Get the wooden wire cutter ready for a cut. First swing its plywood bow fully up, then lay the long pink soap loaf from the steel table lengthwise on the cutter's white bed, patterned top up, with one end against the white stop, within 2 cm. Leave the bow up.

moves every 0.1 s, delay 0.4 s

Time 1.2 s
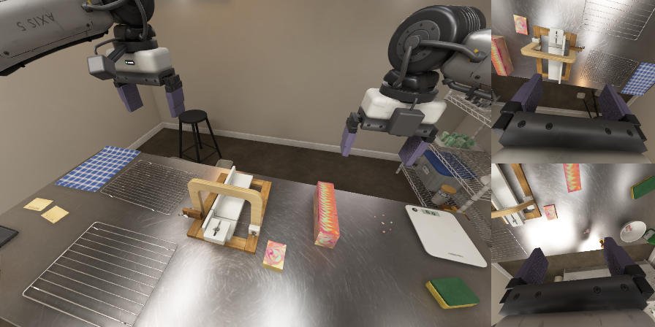C538 R562553323500600500596500474094e592522248 L453541346500600500404500526094e406518283

hold
B505500500
B518500500
B533500500
B546500500
B551500500
B550500500
B541500500
B528500500
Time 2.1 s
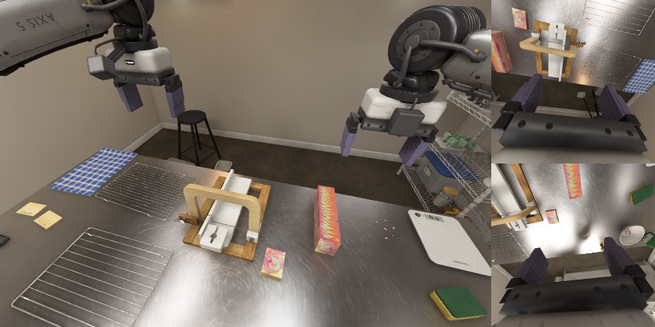C538 R561553323500600500596500474094e591521246 L453541345500600500404500526094e406518281

B511500500
hold
hold
R501511502 L498506498499496500460 B501500500
R503523505 L497512497499492499460
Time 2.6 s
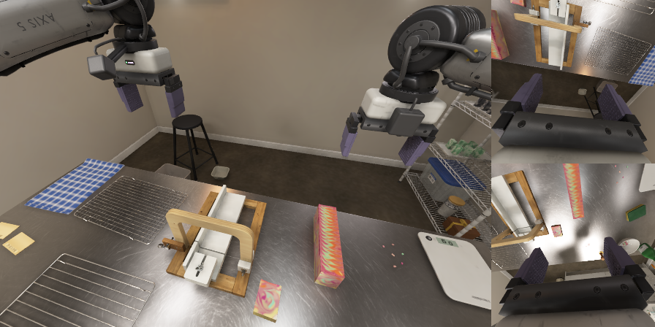C538 R562553323500600500596500474094e592522247 L453541346500600500403500526094e406519282

R505537506 L495519495498489499460
R505546507 L493524492497486499500
R506552508e509520508 L493526493497484498460
R506552509e507520508 L494524494498482498500
R506553508e507522509 L495524493497482498500
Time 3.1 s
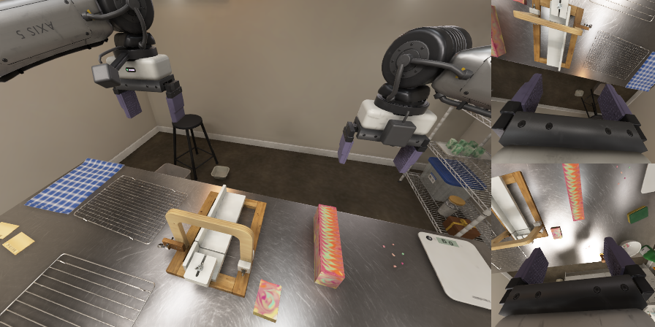C538 R562560324500600500597500474094e593524249 L452544344501600499402501518094e404519283

R505554507e506524510 L495523493497483498500
R505553508e504525510 L495523494497483499500
R505553507e503526510 L495522494497483499500e486514501
R505552507e502526510 L496522495497483498500
R504552506e500526510 L496522495497483498500
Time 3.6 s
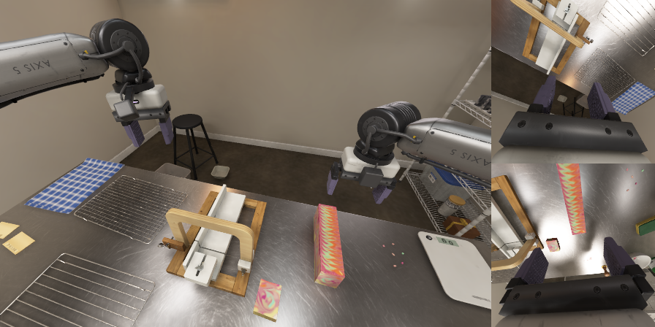C538 R566589329500600500596500474094e598535254 L449558340505600494401504486052e395524282

R503551505 L496521495497483498500e487514499
R503548504 L496521495497483498500e486518501
R502537503 L497522495497482499500e487516500
R501524502 L498522495498483499500e488516500
R501512501 L498522496498483498500e487518500
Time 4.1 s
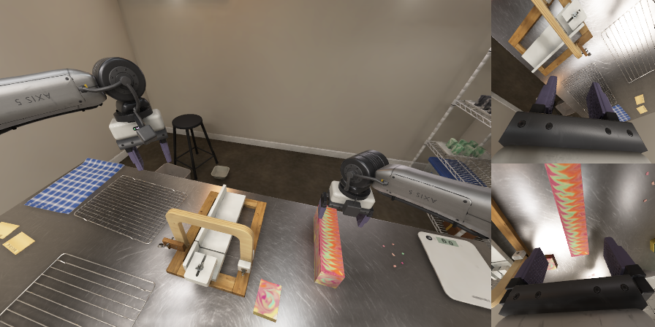C538 R568618332500600500596500474094e599550259 L447571337510599491411505455051e388529281

L497523496497483498500
L498523496497483498500
L499524496497482498500
R500500499 L499525496497483499500
L500526496497483499500
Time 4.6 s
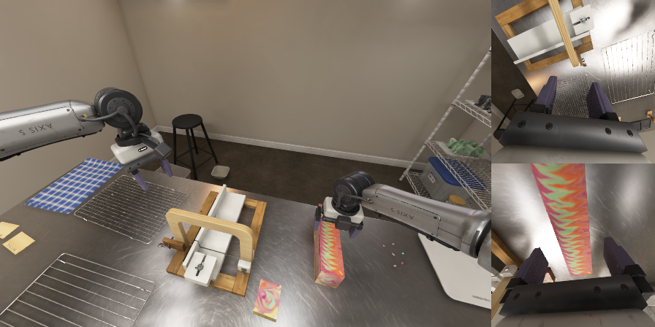C538 R569633334500600500597500474094e598559262 L445583335516598491431505427051e381539281

L501526497498483498500e492517500
L502525498498485498500
L502520498498489499500
L502514499499492499500
L501507500
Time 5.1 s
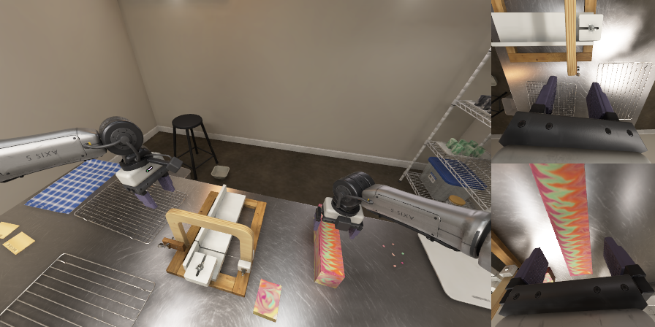C538 R569633333500600500596500474094e599559262 L445597333522597492459501409051e376545280

hold
hold
hold
hold
R501510501 L503508500
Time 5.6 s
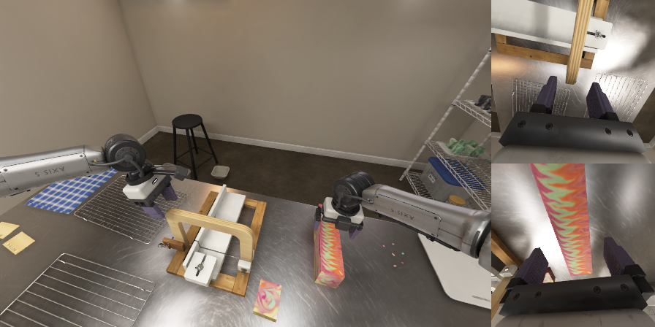C538 R569633333500600500596500474094e599559262 L446605332525597493474500403051e374550280

R501521502 L505516500
R501530502 L506523499
R501533502500499500460 L507525499500500501463
R501529501500499500460 L506522499
R500519500500500500460 L504515499
R500509500 L502507500
R500503500500500500467
